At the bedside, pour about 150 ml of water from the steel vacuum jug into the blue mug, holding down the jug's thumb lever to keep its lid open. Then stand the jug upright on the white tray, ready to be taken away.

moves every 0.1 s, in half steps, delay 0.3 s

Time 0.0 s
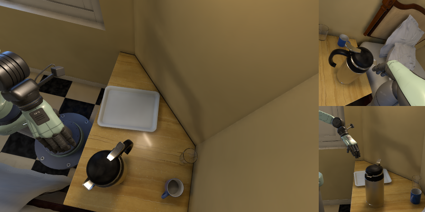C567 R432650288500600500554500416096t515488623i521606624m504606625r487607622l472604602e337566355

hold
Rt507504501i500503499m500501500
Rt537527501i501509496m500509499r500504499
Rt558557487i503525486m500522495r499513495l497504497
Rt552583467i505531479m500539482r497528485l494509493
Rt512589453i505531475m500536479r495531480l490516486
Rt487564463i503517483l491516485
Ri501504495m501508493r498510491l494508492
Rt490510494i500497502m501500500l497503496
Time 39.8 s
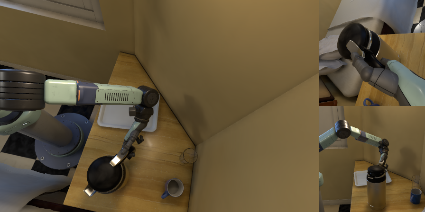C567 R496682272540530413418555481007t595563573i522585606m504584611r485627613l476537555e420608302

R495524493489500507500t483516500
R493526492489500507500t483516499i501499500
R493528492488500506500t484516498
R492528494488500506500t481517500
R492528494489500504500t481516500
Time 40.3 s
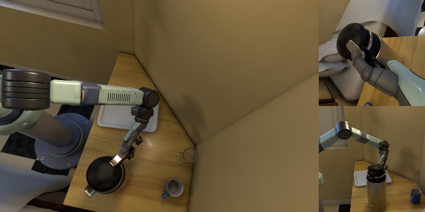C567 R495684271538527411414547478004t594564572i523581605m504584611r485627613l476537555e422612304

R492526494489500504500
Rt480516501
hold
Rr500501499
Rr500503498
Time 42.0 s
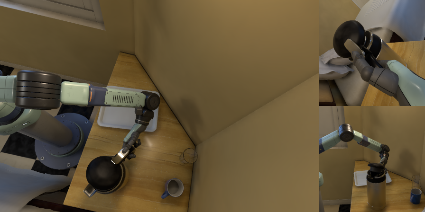C567 R494687270535523409410536475000t595564572i524565602m505564607r486626614l476537555e425616306

hold
hold
Rt496506504i498494495m500493493r500503497
Rt494507504r500504496
Rm500494493
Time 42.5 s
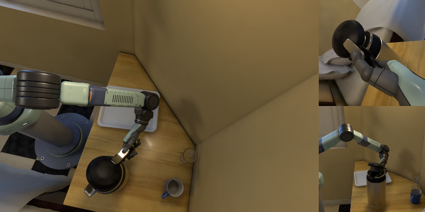C567 R493687270535522409411536474000t596563572i524561598m505556601r485626614l476537555e425616306

Rt491510505m500495493r500506495
Rt492509505i500498498m501495493r500507495
Rt492508505m501495493
Rt492508505i500498498m501496493r501505498
hold
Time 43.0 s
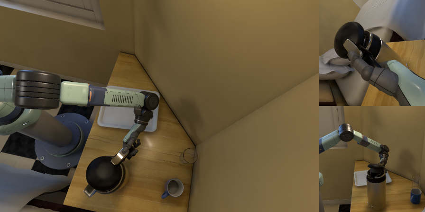C567 R493687270536521409411537474000t602558572i522557594m505548590r485626612l476537555e425616306

Rt492509503i500498498r501501501
Rt492509504i500497497r502502499
Rt493509504i500496496r503503498
R502508501t493508505r504505497
Rr505506495
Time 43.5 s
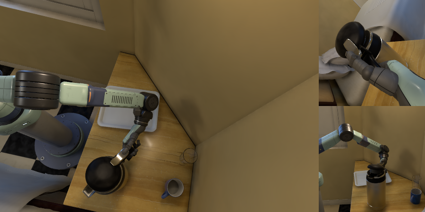C567 R493688269536521409411537474000t603556572i522556594m506547587r484626614l476537555e425616306

Ri500497496m500498497r505507494
hold
hold
R500492500498502499500
R498478499496502502500
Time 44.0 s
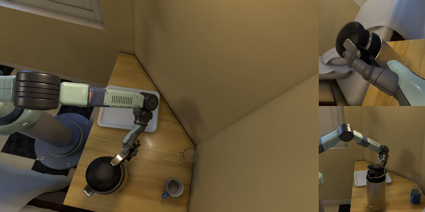C567 R493688269536521409411538473000t606553571i522554592m505547587r486627612l476537555e425616306

R497462498495502503500
R497448500492500507500t492510504r500500501
R500440500t495506503r504499502
R502436504493498509500t496504503r509499502l501500500
R503436505494496511500t496504504r508505498l501501502
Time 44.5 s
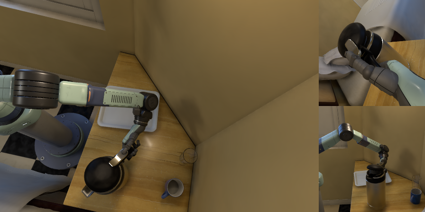C567 R493684269536519409412538473000t604557573i522556593m505548587r481624613l476537555e424614306

R502444507493496512500t496505503r508512493l500502503
R503450505492496514500t498503501r507512492l500502503
R503460505493496515500r506509493l499502503
R502468504493496515500r504507495l499502503
Rr502508494l498501503
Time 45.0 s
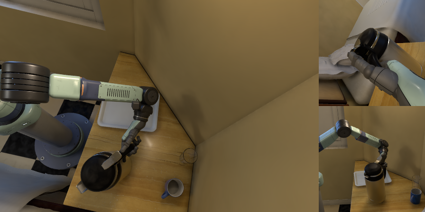C567 R494673270539517409413538470000t599562576i522560595m505548588r487622617l477536551e421608307

Rr499510493
Rr496511493l498500504
Rr493511493l498499505
Rr491511493l499499505
Rr491511493l500500505
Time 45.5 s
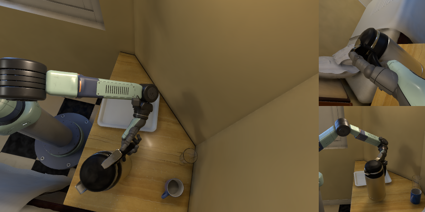C567 R494670270540516410413538468000t599563576i522560595m505548588r488622615l476536550e420606308

Rr494511492l501502504
Rr500512492l501503503
Rr506512492l501504502
R498498499496500515500r508512492l501504502
R497508498493500515500l500504502
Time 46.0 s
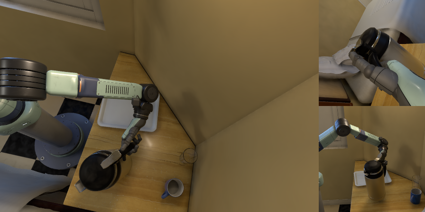C567 R494670270540516410413538468000t599563576i522561596m505548588r479624614l477535551e420606308

R492518497489500517500r508512492l499502503
R491526495486500517500l497500503
R489528494485500519500l498498505
R489528494486500517500r508512492l498498505
R491528495488500519500l498498505
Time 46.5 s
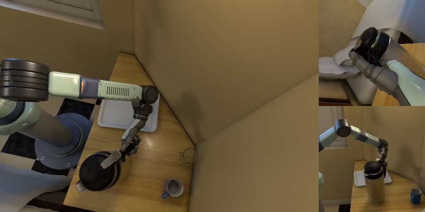C567 R493673270539513409413536467000t599563576i522561596m505548588r481624614l478538550e421608308

R492528497488500519500r508512491l498499505
R497526500l498501504
R502526504r508512491l499503503
R507524508499502514500r508511492l500504502
R510526510r508510493l501504502
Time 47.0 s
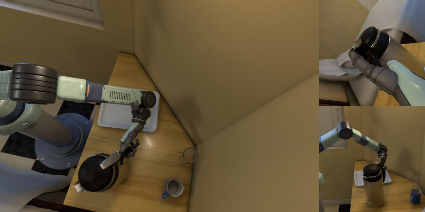C567 R492680269539508408412531465000t599563576i522561596m505548588r482625613l476534552e424613309

R510528510502502514500r509510493l501504502
R510526510r508510493l501504503
R507522508501500511500t499503500i500494495r505510492l500502503
Rt497506500r502511492l499500504
Rt497507499i499495496m500498497r498511492l498498505
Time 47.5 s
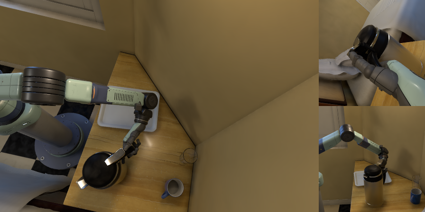C567 R494685270538509408411530466000t599562576i522558594m505547587r487625614l477538551e427618310

R498504499501500508500t496508498m500498496r490510493
Ri498495497r490510493l498499505
Rt497506499m500498497r490507495l498500505
R496504499t513490485i500502504m500504507r497495504l497501504
Rt513487487i499507505r500493505l497502502
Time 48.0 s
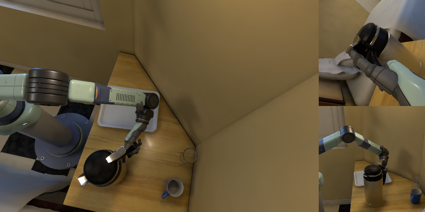C567 R495687271537510408410529467000t600565574i522557593m505546585r486628611l477536554e428621311

Rt514481488i499507505m500505507r501492505l498503501
Rt514473489i498507504m500506507l500504501
Rt510469493i498508504m499506507r500499501l501504500
Rt508468492i499508504m499506506l501502500
Rt505471492i502507504m501507506l502500499
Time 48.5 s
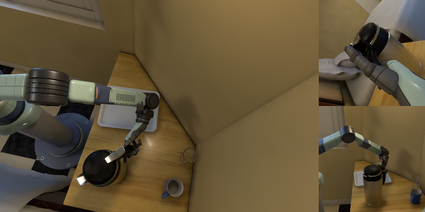C567 R495687271537510408410528467000t611554562i521564598m505551593r481623615l474537555e428621311

Ri502503503m501508506l503498499
Ri501499503m500508506l503497498
Ri500497503m499508505l501496499
Ri500498503m499509505l499497501
Ri500500503m500509504l497499503
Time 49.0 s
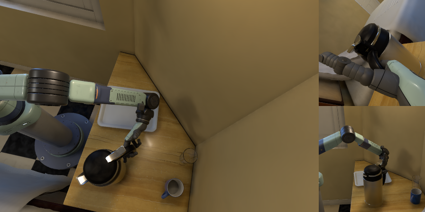C567 R495687271536511408409527467040t621513551i521573605m505563604r481622616l479538553e428621311

Ri500502503m500510504l497501503
Rm500509504l496503502
Ri499502503l497503502
Ri499502503m500505503l498504502
Rm500504503l500504502
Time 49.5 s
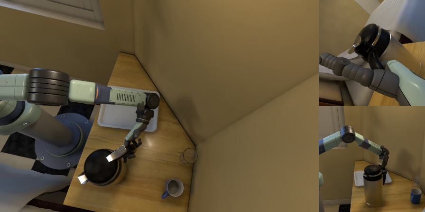C567 R495687271536511407409527467048t621512551i521573609m504578611r481622616l476536554e428621311

R495504496504502498500i499502502m500503503l501503502
R492502494508506496500i500501502m500503503l502501502
R491500493513512493500i501501502m500503503l503499502
R488498493516514490500i502500502m500503502l503498500
R488498493517516488500i502501502m500503502l502497499
